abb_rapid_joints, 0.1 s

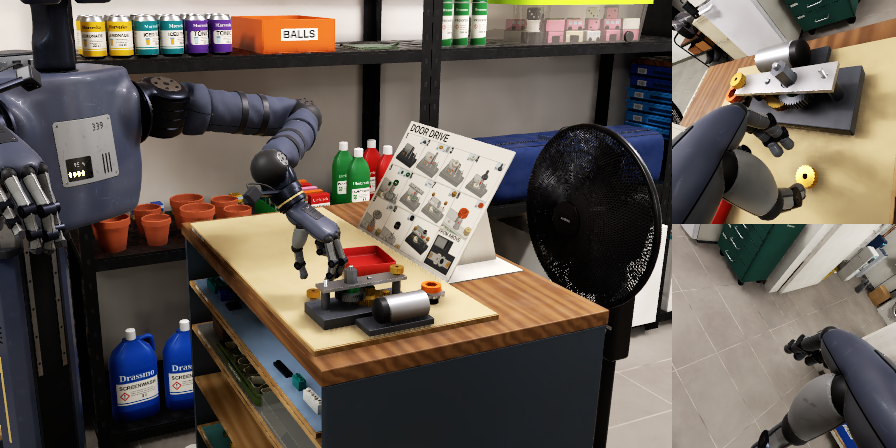R joints 3 113 14 122 95 -61 40, 454 -354 306, 0 0 -100, 100 0 0, 96, tips 15 -12 123, 21 106 124, 4 106 125, -13 107 122, -28 104 102. L joints 67 69 -87 135 34 -78 85, 439 256 61, 0 0 -100, -98 -20 0, 37, tips 15 -21 124, 24 -73 125, 7 -73 125, -10 -41 64, -21 -39 58. Torso joints 671. Base. Camera 1283 -882 590, -55 78 -29, 82 58 0
T_ROB_R: MoveAbsJ [2.5,112.7,14.0,121.5,95.2,-61.5,39.7], vmax, fine, tool0;
T_ROB_R: g_MoveTo 96.0;
T_ROB_R: Set_thumb [14.9,-12.0,123.1];
T_ROB_R: Set_index [21.1,105.6,124.2];
T_ROB_R: Set_middle [3.9,106.3,125.3];
T_ROB_R: Set_ring [-12.5,106.7,121.6];
T_ROB_R: Set_little [-28.2,104.4,102.2];
T_ROB_L: MoveAbsJ [67.5,68.7,-87.0,135.2,34.2,-78.2,85.4], vmax, fine, tool0;
T_ROB_L: g_MoveTo 37.4;
T_ROB_L: Set_thumb [15.3,-20.6,124.2];
T_ROB_L: Set_index [23.6,-73.2,125.5];
T_ROB_L: Set_middle [6.8,-72.7,124.8];
T_ROB_L: Set_ring [-9.9,-40.9,63.6];
T_ROB_L: Set_little [-21.2,-39.0,57.9];
Set_torso [671.2];
Set_base [0.0,0.0,0.0];

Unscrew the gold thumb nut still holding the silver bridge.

T_ROB_R: MoveAbsJ [2.3,112.8,14.1,121.4,95.3,-61.4,39.7], vmax, fine, tool0;
T_ROB_L: MoveAbsJ [70.8,74.2,-85.6,130.9,45.0,-61.3,60.2], vmax, fine, tool0;
T_ROB_L: g_MoveTo 37.3;
T_ROB_L: Set_thumb [15.1,-20.4,124.2];
T_ROB_L: Set_index [23.5,-73.3,125.5];
T_ROB_L: Set_middle [6.8,-72.8,124.8];
T_ROB_L: Set_ring [-9.9,-40.8,65.0];
T_ROB_L: Set_little [-21.6,-39.0,59.4];
